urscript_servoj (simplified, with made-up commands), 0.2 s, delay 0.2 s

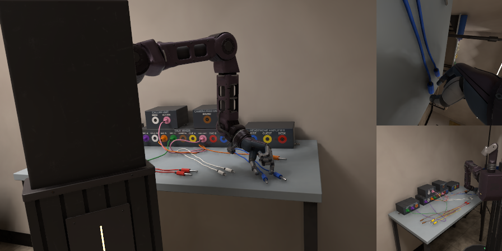R joints -23 103 -66 105 -102 61 -60, -61 -504 25, -68 38 -63, -49 -87 0, 15, tips 12 20 105, 12 59 106, 6 37 63, -8 34 55, -18 33 50. Torso joints 646. Base. Camera -804 58 363, 90 -39 -19, -41 -91 -8
servoj([-0.4054, 1.7938, -1.1556, 1.8378, -1.7737, 1.0565, -1.0493])
rq_move(208)
set_thumb([0.012, 0.020, 0.105])
set_index([0.012, 0.059, 0.106])
set_middle([0.006, 0.037, 0.063])
set_ring([-0.008, 0.034, 0.055])
set_little([-0.018, 0.033, 0.050])
set_torso([0.646])
set_base([0.000, 0.000, 0.0000])

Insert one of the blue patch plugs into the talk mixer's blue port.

servoj([-0.4053, 1.7443, -1.1373, 1.8034, -1.7975, 1.0802, -1.0404])
rq_move(209)
set_thumb([0.012, 0.021, 0.104])
